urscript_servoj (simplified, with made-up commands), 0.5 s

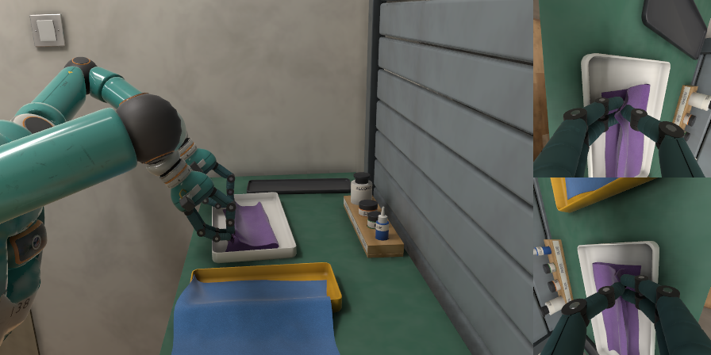R joints 139 15 -94 94 70 -82 -67, 486 161 45, 59 0 -81, -81 0 -59, 0, tips 0 -5 143, 12 6 145, -12 6 145. L joints 82 115 -63 136 62 -48 -114, 488 366 38, 59 1 -81, 81 2 59, 0, tips 0 7 143, 12 -7 145, -12 -7 145. Torso joints 340. Base. Camera 497 -819 477, 7 95 -31, 100 -8 -3
right: servoj([2.4261, 0.2589, -1.6346, 1.6384, 1.2302, -1.4281, -1.1701])
right: rq_move(255)
right: set_thumb([0.000, -0.005, 0.143])
right: set_index([0.012, 0.006, 0.145])
right: set_middle([-0.012, 0.006, 0.145])
left: servoj([1.4303, 2.0068, -1.0985, 2.3771, 1.0756, -0.8410, -1.9916])
left: rq_move(255)
left: set_thumb([0.000, 0.007, 0.143])
left: set_index([0.012, -0.007, 0.145])
left: set_middle([-0.012, -0.007, 0.145])
set_torso([0.340])
set_base([0.000, 0.000, 0.0000])

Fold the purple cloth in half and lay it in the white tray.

right: servoj([2.4254, 0.2588, -1.6338, 1.6365, 1.2326, -1.4282, -1.1725])
right: rq_move(221)
right: set_thumb([0.000, -0.017, 0.146])
right: set_index([0.012, 0.017, 0.147])
right: set_middle([-0.012, 0.016, 0.146])
left: servoj([1.4304, 2.0065, -1.0989, 2.3750, 1.0792, -0.8411, -1.9947])
left: rq_move(213)
left: set_thumb([0.000, 0.018, 0.146])
left: set_index([0.012, -0.021, 0.147])
left: set_middle([-0.012, -0.021, 0.147])
